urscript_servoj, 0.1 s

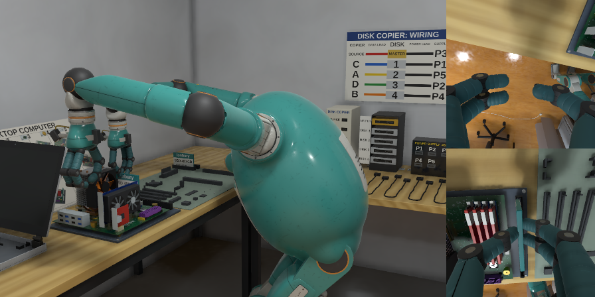R joints 126 36 -83 79 -77 90 -3, 531 8 105, -2 -4 -100, -31 -95 4, 1, tips 0 -10 145, 12 8 146, -12 8 147. L joints 138 111 -98 99 -74 100 -83, 426 486 195, 0 0 -100, -15 -99 0, 27, tips 0 23 129, 12 -21 130, -12 -22 130. Torso joints 379. Base. Camera -87 1540 500, 17 -97 -19, -98 -18 -1
servoj([2.1988, 0.6317, -1.4535, 1.3822, -1.3392, 1.5651, -0.0448]) # right
rq_move(253) # right
set_thumb([0.000, -0.010, 0.145]) # right
set_index([0.012, 0.008, 0.146]) # right
set_middle([-0.012, 0.008, 0.147]) # right
servoj([2.4006, 1.9400, -1.7071, 1.7325, -1.2901, 1.7454, -1.4406]) # left
rq_move(200) # left
set_thumb([0.000, 0.023, 0.129]) # left
set_index([0.012, -0.021, 0.130]) # left
set_middle([-0.012, -0.022, 0.130]) # left
set_torso([0.379])
set_base([0.000, 0.000, 0.0000])

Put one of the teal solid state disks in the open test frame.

servoj([2.1908, 0.6384, -1.4498, 1.3853, -1.3355, 1.5587, -0.0411]) # right
rq_move(255) # right
set_thumb([0.000, 0.011, 0.134]) # right
set_index([0.012, -0.009, 0.138]) # right
set_middle([-0.012, -0.009, 0.138]) # right
set_middle([-0.012, -0.021, 0.130]) # left
set_base([0.000, 0.000, -0.0001])
